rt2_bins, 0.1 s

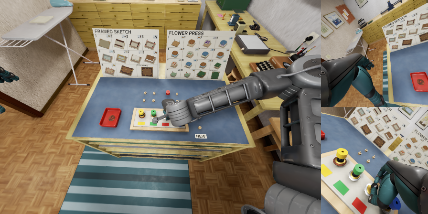R 462 -168 921, 0 0 -100, 97 -26 0, 7, tips 18 31 106, 18 61 108, 7 44 64, -11 42 57. L 560 272 1213, 0 0 -100, -100 0 0, 96, tips 15 12 123, 21 -106 124, 4 -106 125, -13 -107 122. Base. Head -24 58. Camera 223 -28 1431, 49 -22 -85, -41 -91 0

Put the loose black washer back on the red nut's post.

0 128 128 125 128 128 128 255 128 128 128 128 128 128 128 128 128 128 128 128 128 128 128 128 128 128 0 128 128 128 128 128 128 128 128 128 128 128 128 128 128 128 128 128
